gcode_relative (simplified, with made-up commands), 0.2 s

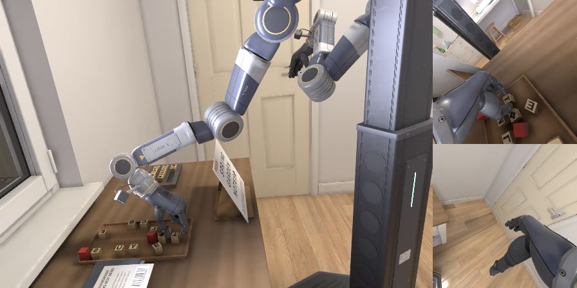R 422 -165 335, 0 0 -100, 100 0 0, 96, tips 15 -12 123, 21 106 124, 4 106 125, -13 107 122, -28 104 102. L 140 539 31, 0 0 -100, 56 83 0, 12, tips 15 -28 124, 15 -65 125, 7 -45 63, -10 -42 56, -22 -42 51. Base. Camera -587 724 550, 85 -40 -34, -46 -88 -10

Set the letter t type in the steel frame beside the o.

T2 G91 G1 X0.0 Y0.0 Z0.0 A0.0 B0.0 C0.0 S12.6
T2 M100 (index) -1.0 -1.4 0.0
T2 M100 (middle) 0.0 0.0 2.1
T2 M100 (ring) 0.5 1.5 1.3
T2 M100 (little) -0.4 1.0 1.1
